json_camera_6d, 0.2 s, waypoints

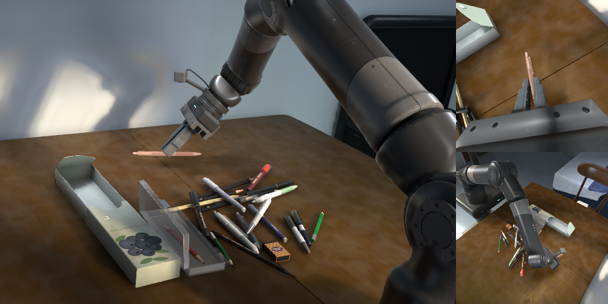R -128 -7 1349, -70 70 10, -26 -39 88, 9. Camera 1310, 12 -92 -38
{"arm": {"position": [-0.128, -0.007, 1.349], "rotation": [-0.661, -0.593, -0.460, -0.263, -0.391, 0.882], "gripper": 0.009}}

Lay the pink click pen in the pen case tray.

{"arm": {"position": [-0.131, -0.028, 1.319], "rotation": [-0.679, -0.617, -0.398, -0.169, -0.395, 0.903], "gripper": 0.007}}
